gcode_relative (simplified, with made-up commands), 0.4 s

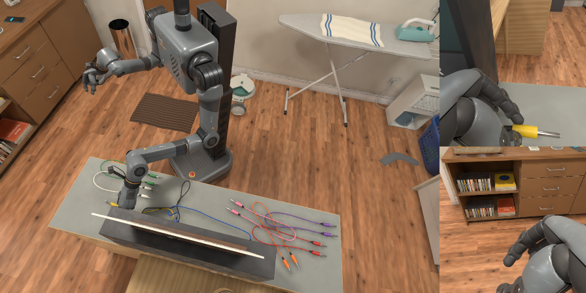R 484 -254 169, 46 30 -83, 32 -93 -16, 11, tips 17 27 124, 25 65 125, 6 44 75, -13 40 67. L 603 347 71, 45 -33 -83, -40 -90 14, 0, tips 12 -37 122, 24 -57 125, 6 -45 64, -14 -43 57. Base. Camera 456 823 1076, -32 -41 -85, -83 56 5

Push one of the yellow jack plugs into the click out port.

T1 G91 G1 X0.0 Y0.0 Z0.0 A0.0 B0.0 C0.0 S11.1
T2 G91 G1 X-46.1 Y4.0 Z24.5 A-0.1 B0.0 C12.5 S0.0
